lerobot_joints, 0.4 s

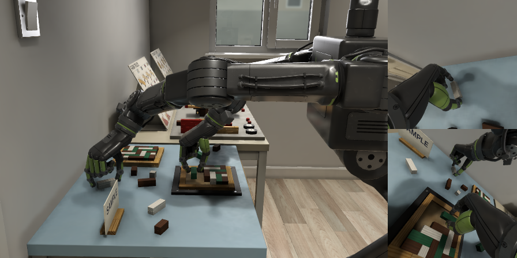R joints 76 25 -94 120 39 -89 92, 416 -17 31, -2 0 -100, 100 9 -2, 7, tips 15 32 124, 16 63 125, 7 45 62, -10 43 56, -22 42 51. L joints 90 3 -114 55 -115 74 -79, 644 69 21, 0 1 -100, -78 -63 0, 34, tips 15 -13 124, 15 -80 125, 6 -44 74, -10 -40 66, -21 -39 59. Torso joints 320. Base. Camera 318 912 419, 10 -95 -28, -99 -11 1
{"right_j1.pos": 76.4, "right_j2.pos": 24.7, "right_j3.pos": -94.3, "right_j4.pos": 120.1, "right_j5.pos": 38.6, "right_j6.pos": -88.7, "right_j7.pos": 92.2, "right_grip.pos": 7, "right_thumb_x.pos": 15.1, "right_thumb_y.pos": 32.3, "right_thumb_z.pos": 124.0, "right_index_x.pos": 15.8, "right_index_y.pos": 62.9, "right_index_z.pos": 125.0, "right_middle_x.pos": 6.9, "right_middle_y.pos": 45.2, "right_middle_z.pos": 62.4, "right_ring_x.pos": -10.5, "right_ring_y.pos": 43.3, "right_ring_z.pos": 55.6, "right_little_x.pos": -22.1, "right_little_y.pos": 42.1, "right_little_z.pos": 51.2, "left_j1.pos": 90.0, "left_j2.pos": 2.6, "left_j3.pos": -113.7, "left_j4.pos": 55.2, "left_j5.pos": -114.9, "left_j6.pos": 74.3, "left_j7.pos": -78.8, "left_grip.pos": 36, "left_thumb_x.pos": 15.3, "left_thumb_y.pos": -12.7, "left_thumb_z.pos": 124.5, "left_index_x.pos": 15.3, "left_index_y.pos": -80.4, "left_index_z.pos": 125.4, "left_middle_x.pos": 6.1, "left_middle_y.pos": -43.7, "left_middle_z.pos": 74.2, "left_ring_x.pos": -10.0, "left_ring_y.pos": -40.3, "left_ring_z.pos": 66.2, "left_little_x.pos": -21.5, "left_little_y.pos": -39.4, "left_little_z.pos": 59.2, "t1.pos": 320.1, "forward.pos": 0.0, "left.pos": 0.0, "turn_left.pos": 0.0}

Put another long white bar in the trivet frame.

{"right_j1.pos": 78.9, "right_j2.pos": 23.2, "right_j3.pos": -89.7, "right_j4.pos": 109.5, "right_j5.pos": 59.4, "right_j6.pos": -86.7, "right_j7.pos": 81.4, "right_grip.pos": 10, "right_thumb_x.pos": 15.2, "right_thumb_y.pos": 29.7, "right_thumb_z.pos": 124.0, "right_index_x.pos": 15.7, "right_index_y.pos": 64.2, "right_index_z.pos": 125.0, "right_middle_x.pos": 6.4, "right_middle_y.pos": 43.6, "right_middle_z.pos": 70.1, "right_ring_x.pos": -10.5, "right_ring_y.pos": 41.6, "right_ring_z.pos": 61.3, "right_little_x.pos": -21.6, "right_little_y.pos": 40.5, "right_little_z.pos": 55.3, "left_j1.pos": 90.0, "left_j2.pos": 2.6, "left_j3.pos": -113.7, "left_j4.pos": 55.2, "left_j5.pos": -114.9, "left_j6.pos": 74.4, "left_j7.pos": -78.8, "left_grip.pos": 27, "left_thumb_x.pos": 15.2, "left_thumb_y.pos": -18.2, "left_thumb_z.pos": 124.5, "left_index_x.pos": 15.4, "left_index_y.pos": -72.4, "left_index_z.pos": 125.5, "left_middle_x.pos": 6.1, "left_middle_y.pos": -43.8, "left_middle_z.pos": 74.1, "left_ring_x.pos": -10.0, "left_ring_y.pos": -40.1, "left_ring_z.pos": 66.1, "left_little_x.pos": -20.9, "left_little_y.pos": -39.6, "left_little_z.pos": 58.4, "t1.pos": 319.9, "forward.pos": 0.0, "left.pos": 0.2, "turn_left.pos": 0.0}
